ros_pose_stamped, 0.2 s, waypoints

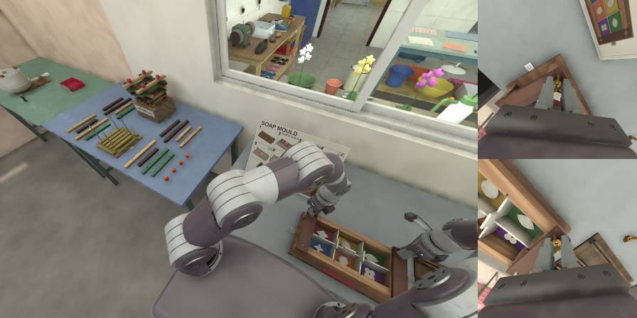R 425 -426 106, 0 0 -100, 85 -53 0, 18. L 425 -98 106, 0 0 -100, 76 -65 0, 18. Base. Camera 10 33 839, 55 30 -78, 47 -88 0
right_pose: {position: {x: 0.4248, y: -0.4264, z: 0.1058}, orientation: {x: -0.875, y: -0.483, z: 0.001, w: 0.002}}
right_gripper: {position: 0.0181}
left_pose: {position: {x: 0.4254, y: -0.0985, z: 0.1056}, orientation: {x: -0.908, y: -0.418, z: 0.001, w: 0.002}}
left_gripper: {position: 0.0183}
base: {forward: 0.0000, left: 0.0000, turn_left: 0.000}

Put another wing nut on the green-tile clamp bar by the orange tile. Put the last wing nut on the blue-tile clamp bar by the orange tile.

right_pose: {position: {x: 0.4240, y: -0.4263, z: 0.1135}, orientation: {x: -0.875, y: -0.483, z: 0.001, w: 0.002}}
left_pose: {position: {x: 0.4252, y: -0.0952, z: 0.1160}, orientation: {x: -0.906, y: -0.424, z: 0.001, w: 0.001}}
base: {forward: -0.0001, left: -0.0001, turn_left: 0.000}
